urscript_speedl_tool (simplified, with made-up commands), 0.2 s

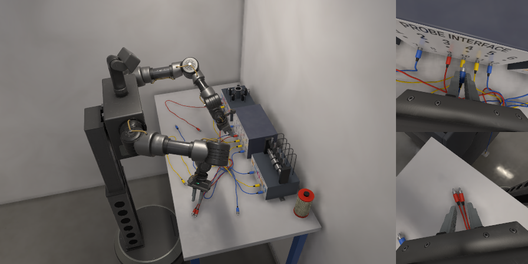R -66 1351 962, -19 89 -41, -90 0 43, 26. L 147 1296 1405, 44 89 9, 20 0 -98, 13. Base. Camera 1413, -3 67 74, 100 4 0

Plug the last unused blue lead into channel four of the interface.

right: speedl(in_tool([0.000, 0.000, 0.000, 0.00, 0.00, 0.00]), a=5)
right: rq_move(195)
left: speedl(in_tool([0.100, 0.005, 0.047, -0.01, 0.14, 0.00]), a=5)
left: rq_move(255)
set_base([0.000, 0.000, 0.00])
